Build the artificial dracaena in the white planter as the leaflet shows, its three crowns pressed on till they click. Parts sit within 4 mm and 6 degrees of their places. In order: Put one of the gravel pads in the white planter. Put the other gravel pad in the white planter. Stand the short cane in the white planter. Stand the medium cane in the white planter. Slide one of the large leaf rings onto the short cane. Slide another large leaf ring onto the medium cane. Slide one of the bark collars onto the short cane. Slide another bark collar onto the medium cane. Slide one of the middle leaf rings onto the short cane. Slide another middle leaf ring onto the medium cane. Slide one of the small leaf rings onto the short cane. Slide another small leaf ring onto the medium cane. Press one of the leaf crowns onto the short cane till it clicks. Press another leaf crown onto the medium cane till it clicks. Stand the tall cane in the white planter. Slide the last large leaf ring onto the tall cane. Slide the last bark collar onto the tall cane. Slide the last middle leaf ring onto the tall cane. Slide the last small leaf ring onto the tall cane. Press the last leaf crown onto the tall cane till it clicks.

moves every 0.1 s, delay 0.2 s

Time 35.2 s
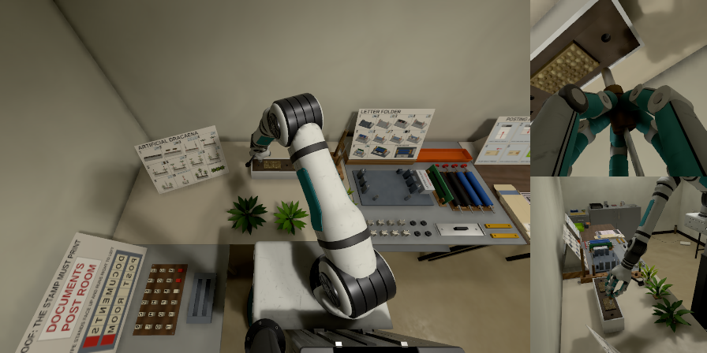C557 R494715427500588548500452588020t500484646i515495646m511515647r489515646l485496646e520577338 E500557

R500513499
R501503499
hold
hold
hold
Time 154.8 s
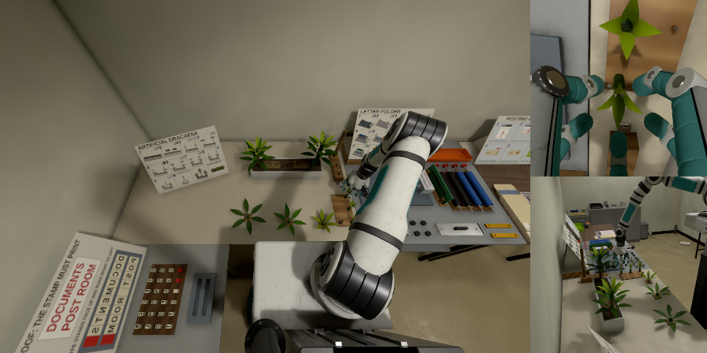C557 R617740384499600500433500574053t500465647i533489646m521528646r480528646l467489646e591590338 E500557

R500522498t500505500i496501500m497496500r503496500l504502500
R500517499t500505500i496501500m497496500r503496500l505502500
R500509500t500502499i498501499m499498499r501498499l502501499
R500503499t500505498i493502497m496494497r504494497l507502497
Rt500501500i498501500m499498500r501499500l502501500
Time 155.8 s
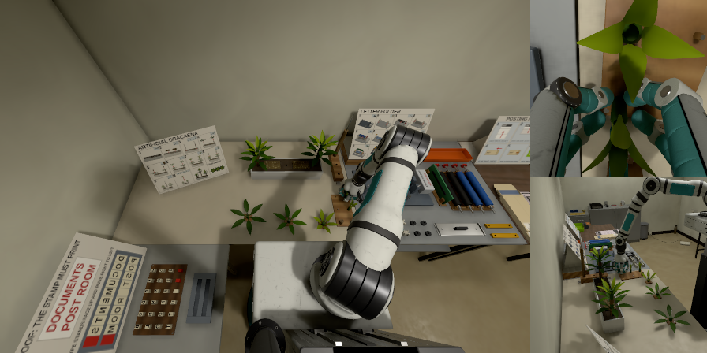C557 R617753383499600500433500574025t500479645i520493645m512516645r488516645l481493645e593602340 E500557

Rt500504501i491503501r502497501l504502501
Rt500505500i496501500m497496500r503496500l505502500
Rt500504500i495502500m497496500r503496500l505502500
Rt500504498i496501497m497496497r503496497l505501497
Rt500506496i491503494m494492494r505493494l509503494
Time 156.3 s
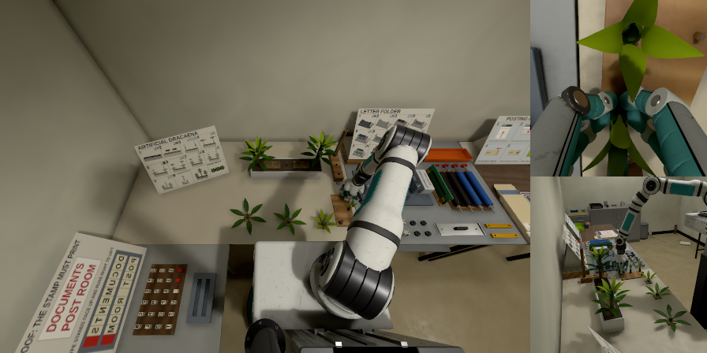C557 R617753383500600500433500574014t500485647i514495647m509512647r491513647l485495647e593601340 E500557

Rr505493494
Rt500506496
hold
Rm495492495r506493495
hold
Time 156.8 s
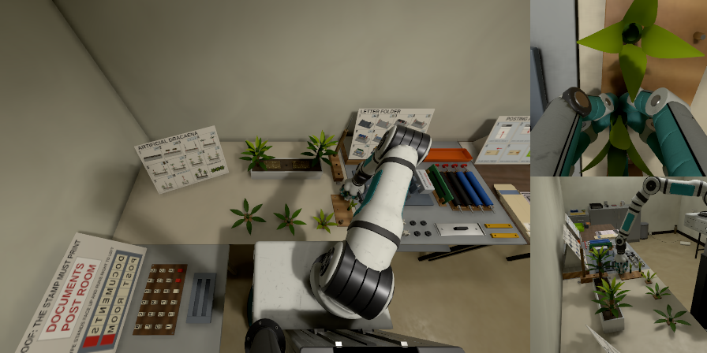C557 R617753383500600500433500574011t500487646i513496646m508511646r492511646l487496646e593602340 E500557

hold
R499488500
R498476500
R491466499
R481463497
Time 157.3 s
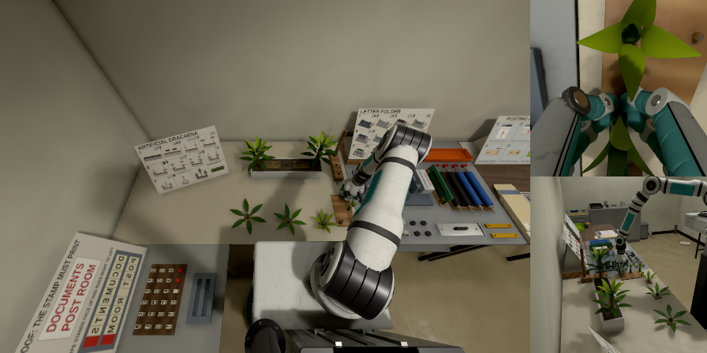C557 R617752383499600500433500574011t500487646i513496646m508511646r492511646l487496646e592600340 E500557

R470463497
R461465498t500507496i490503495m494491494r506492495l510503494
R456468499t500508496i489503494m493490493r507491494l511504494
R454471500t500509495i488504493m492489492r508490493l512504493
R453474502
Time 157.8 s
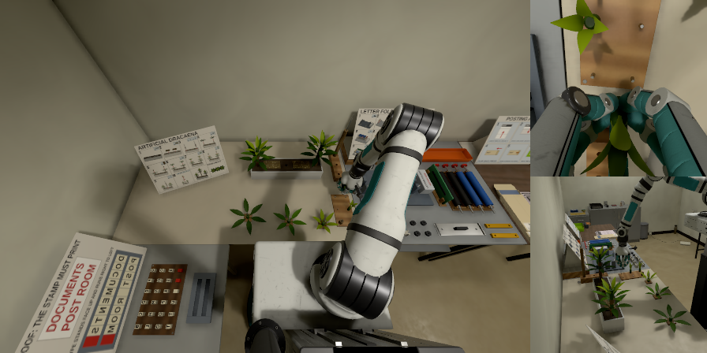C557 R605733383500600500433500574011t500487646i513496646m508511646r492511646l487496646e584581338 E500557

R453475504
R452476505
R452476506i490503494m493490493r507491494l511504493
R452477508i488504493m493489492r508490493l512504492
R453478510
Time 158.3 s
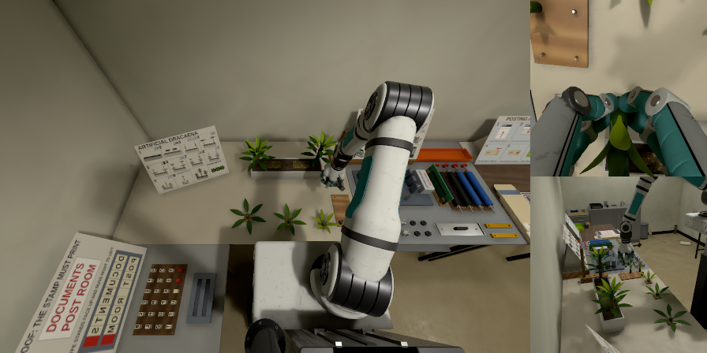C557 R580719385500600500433500574011t500487646i513496646m508511646r492511646l487496646e568567336 E500557

R453479512l512504493
R453479513t500508496i490503495m494491494r506492495l510504495
R453480514t500509495i489504494m493490493r507491494l511504494
R453480516t500508496i490503495m494491494r506492495l510504494
R454481517t500507497i492503496m495492495r506493496l509503495
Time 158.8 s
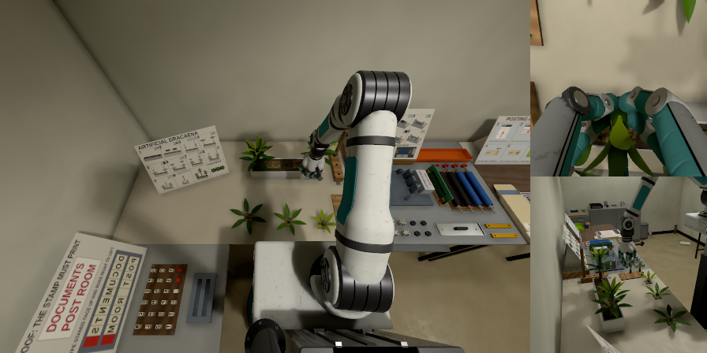C557 R554708391500600500433500574011t500487646i513496646m508511646r492511646l487496646e552560334 E500557

R455481519t500506497r505493496
R455482521t500507496i491503495r506493495
R455482522i492503495r505493495l508503495
R456483523
R457483525
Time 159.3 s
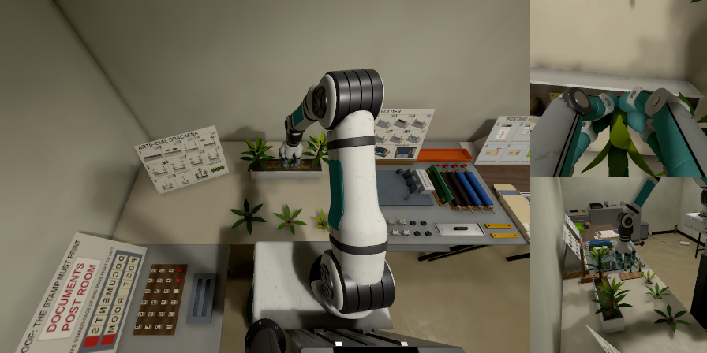C557 R529698401500600500433500574011t500487646i513496646m508511646r492511646l487496646e539560333 E500557

R458485526
R459486528
R460488529
R463490530
R470496525i491503495m494491494r506492495l510503495
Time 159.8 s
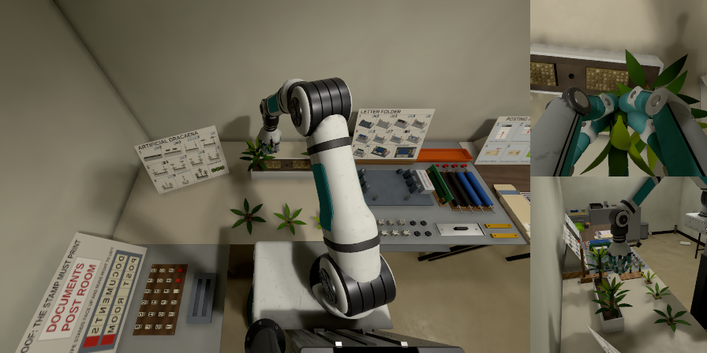C557 R505690415500600500433500574011t500487646i513496646m508511646r492511646l487496646e529567336 E500557

R479502519
R489509511501499501500
R497514503i492502496m495492495r505493496l508503496
R501510499
hold
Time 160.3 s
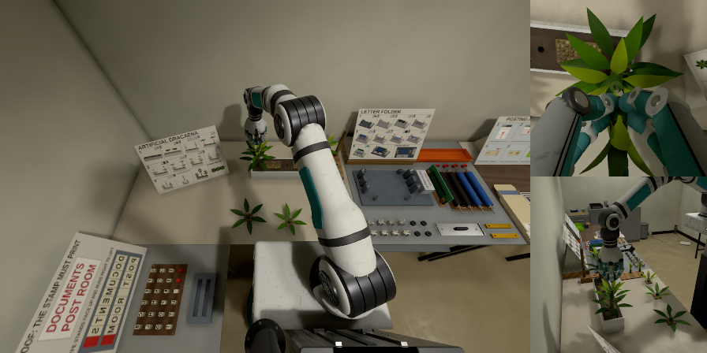C557 R491689427500600499433500574011t500487646i513496646m508511646r492511646l487496646e522580341 E500557

hold
hold
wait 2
R502498499
hold
hold
